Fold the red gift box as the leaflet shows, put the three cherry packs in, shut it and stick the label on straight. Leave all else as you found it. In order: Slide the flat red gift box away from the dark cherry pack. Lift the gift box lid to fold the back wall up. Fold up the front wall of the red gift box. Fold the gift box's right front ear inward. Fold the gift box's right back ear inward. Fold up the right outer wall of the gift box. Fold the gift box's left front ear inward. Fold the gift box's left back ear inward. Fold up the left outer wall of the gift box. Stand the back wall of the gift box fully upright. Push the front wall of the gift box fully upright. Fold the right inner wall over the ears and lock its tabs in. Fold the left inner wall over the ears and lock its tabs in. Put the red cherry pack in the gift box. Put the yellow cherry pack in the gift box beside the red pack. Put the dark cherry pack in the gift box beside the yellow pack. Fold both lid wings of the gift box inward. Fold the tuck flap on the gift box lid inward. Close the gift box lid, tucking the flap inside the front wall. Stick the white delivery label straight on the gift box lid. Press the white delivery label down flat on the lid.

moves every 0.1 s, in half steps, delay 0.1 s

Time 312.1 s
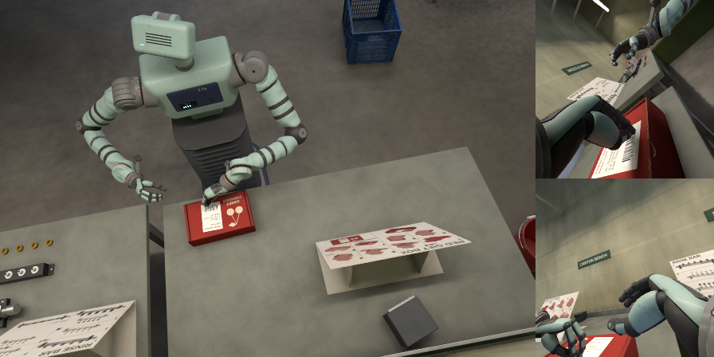C564 R379777369596524483498448415042t513512605i517567605m504567605e290778449 L418799367469592477580538546020t512475604i518444606m505442606e505786431

L500494497496518473500i500487500m499489499
L499496498496518473500
L497494497494518474500t500502500i499498499
L497494497494518474500
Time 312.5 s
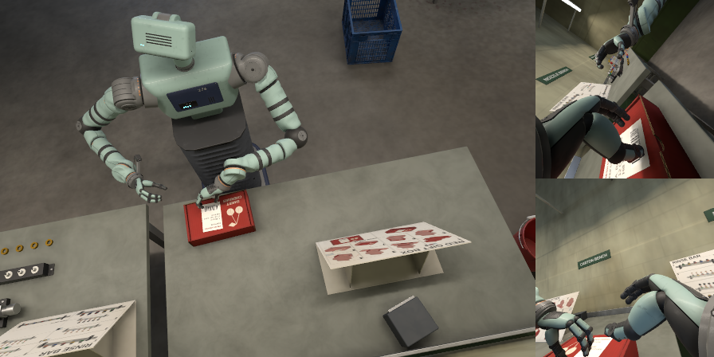C564 R379777369596524483498448415046t513510605i517568605m504569605e290778450 L418798366484596476591524534046t512490604i518432606m504432605e505778423

L499494498496518473500
L499494498496518473500
L499496498497516477500
L500500500497512484500
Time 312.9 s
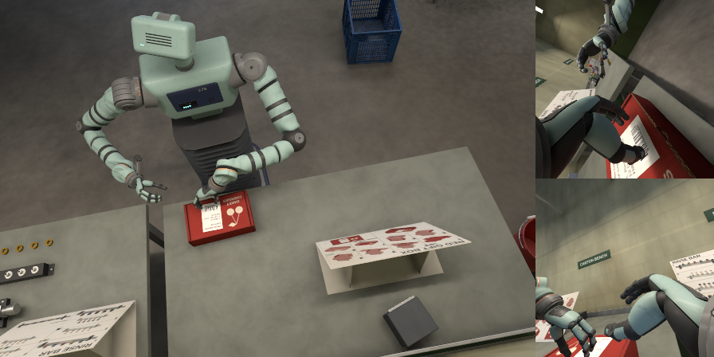C564 R379777369596524483498448415046t513510605i517568605m504569605e290778450 L418798365500597474598505521047t512491604i518432605m504431605e502770415

L501508502
L501516504499500498500
L501518504
L501512502
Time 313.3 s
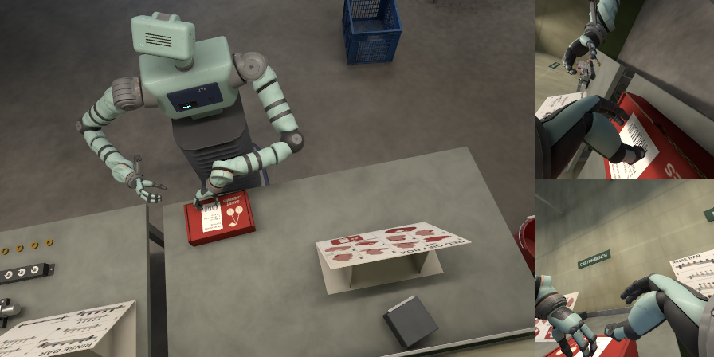C564 R379777369596524483498448415046t513510605i517568605m504569605e290778450 L418801365504596473598500518046t512491604i518432605m504431605e501771415

hold
hold
Li500499501
hold
hold
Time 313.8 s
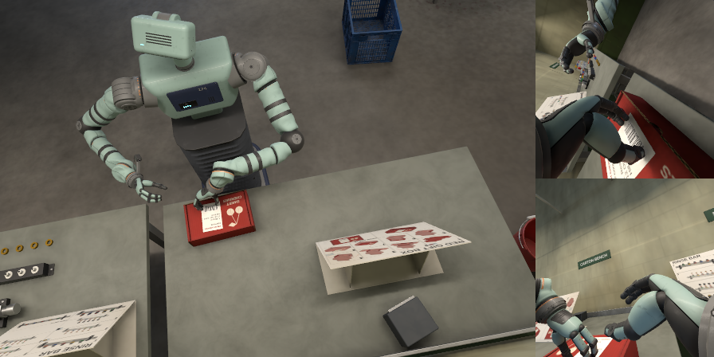C564 R379777369596524483498448415046t513510605i517568605m504569605e290778449 L418801365504596473598501517046t512491604i518432605m504431605e501771415

hold
Li501498500
R500498500
Li501497500
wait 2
L503506500500500503500
L503506500498500507500
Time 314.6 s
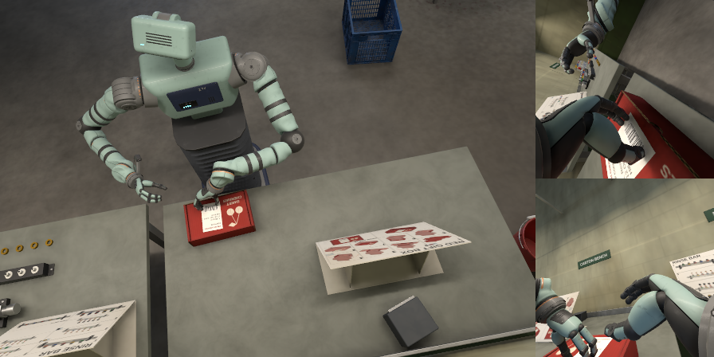C564 R379777369596524483498448415046t513510605i517568605m504569605e290778449 L418801365502596472598503517047t512491604i518431605m504431605e502772416

hold
L503504500t501499501
L503492500i499501500
L503482495t502499501
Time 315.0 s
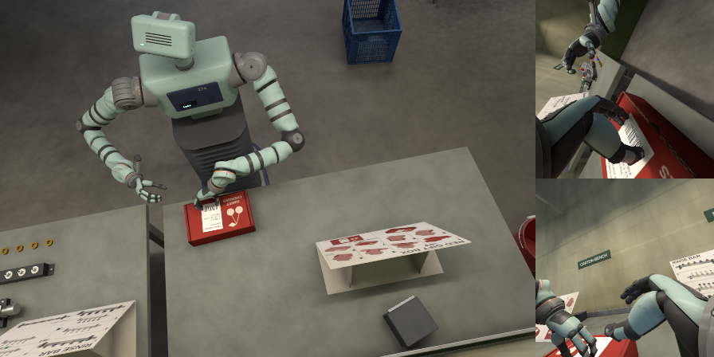C564 R379777369596524483498448415046t513510605i517568605m504569605e290778449 L418801365501596472598504517047t512490604i518430605m504431605e502772416

L507482471
R503496503 L510492453i500501500
L507508468t499500500
L504518489t499500500
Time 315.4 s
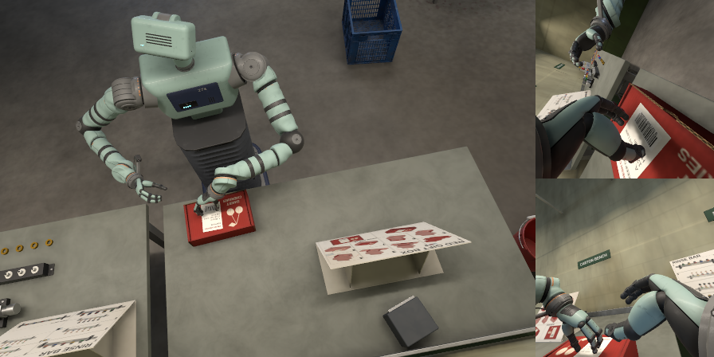C564 R379777369596524483498448415046t513510605i517568605m504569605e290778449 L420801357501596472598504517046t513490605i518431605m504431605e500770414

L503512500
hold
L503494500t501500500
L503484495t502500500
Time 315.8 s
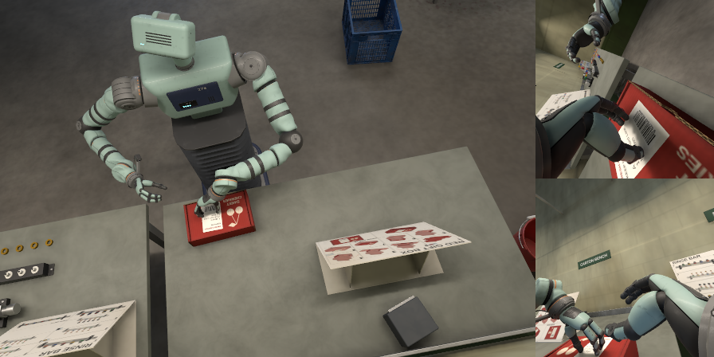C564 R379777369596524483498448415046t513510605i517568605m504569605e290778449 L420800357501596472598504517046t512490605i518431605m504431605e500770414

L507482474500500503500
L510492458
L507508471
L504518492e488516505
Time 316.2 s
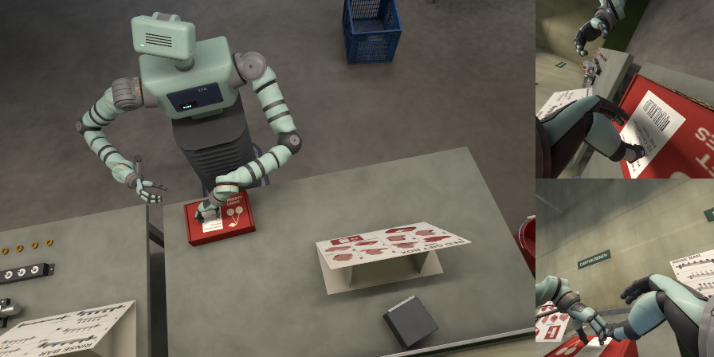C564 R379777369596524483498448415046t513510605i517568605m504569605e290778449 L421800350500596472598505517046t513490605i518431605m504431605e498768412

L503512500
hold
L503496500
L503484495t502501500
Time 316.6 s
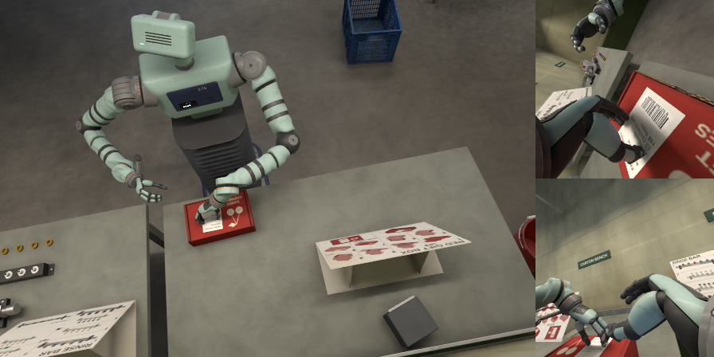C564 R379777369596524483498448415046t513510605i517568605m504569605e290778449 L421801351501596472598504517045t512489604i518431605m504431605e498769412

L506482472
L510492456
L506506469
L504518492
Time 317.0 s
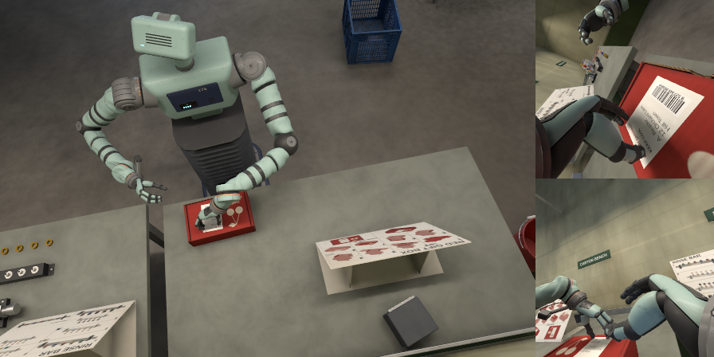C564 R379777369596524483498448415046t513510605i517568605m504569605e290778449 L422800343500596472598505517047t513491604i518431605m504431605e495767410

L503514500
L504510502t500499500
hold
hold
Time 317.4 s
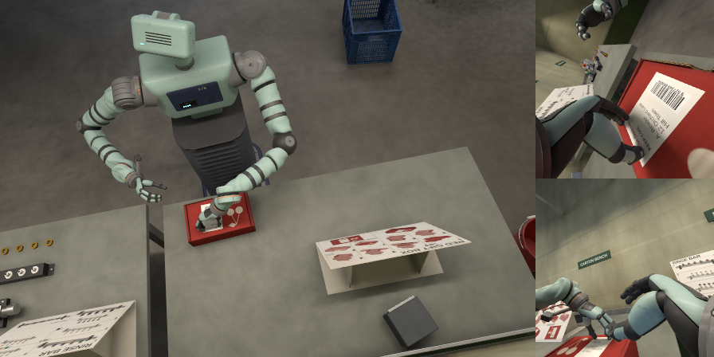C564 R379777369596524483498448415046t513510605i517568605m504569605e290778449 L422801343501596472598504518046t512490604i518431605m504431605e494767410

Lt502500501
hold
L503506500
L503498500
L503488497
L502486493500500497500
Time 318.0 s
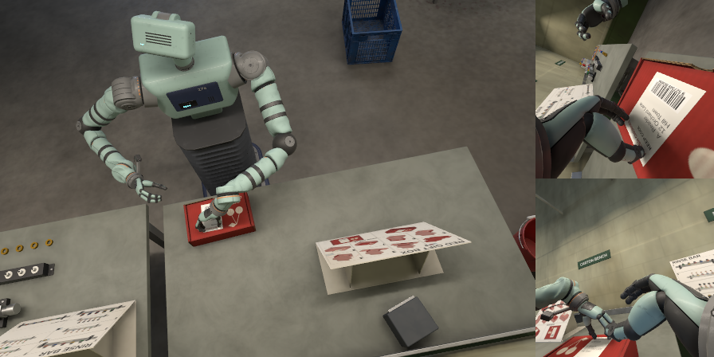C564 R379777369596524483498448415046t513510605i517568605m504569605e290778449 L422800343501596472598504518046t513490605i518431605m504431605e494767409

L501490492501500492500
L500502497502500493500t499500500
L501512502
L501510502
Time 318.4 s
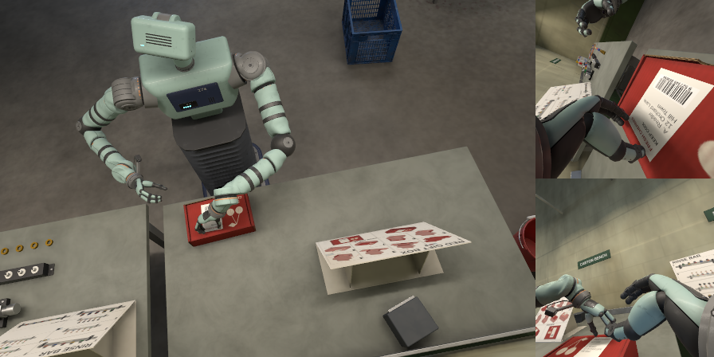C564 R379777369596524483498448415046t513510605i517568605m504569605e290778449 L422800341505596473598499518046t513490605i518431605m504431605e493765408

L504504502
L504494502
L501484507i501500500
L496484529
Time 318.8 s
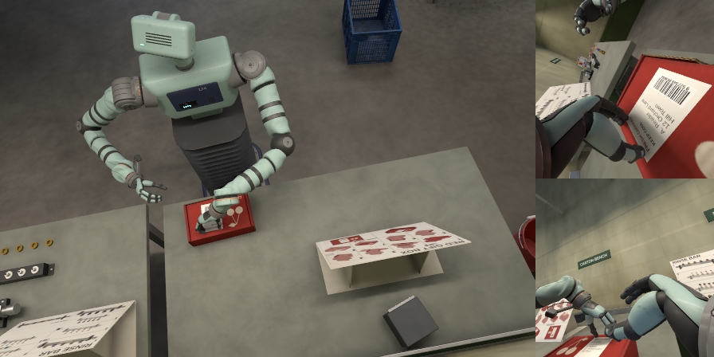C564 R379777368596524484498448415046t513510605i517568605m504569605e290778449 L422799341505596474598500518046t513490605i518431605m504431605e493765408

L494492549
L495506538
L500518516
L501514504
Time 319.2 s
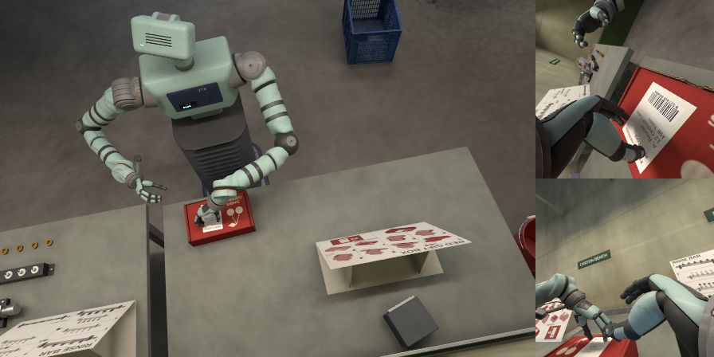C564 R380777369596524483498448415046t513510605i517568605m504569605e290778449 L421801348505596473598500518046t513490605i518432605m504431605e496767410

L501504502
L501492502
L501482507
L495484535
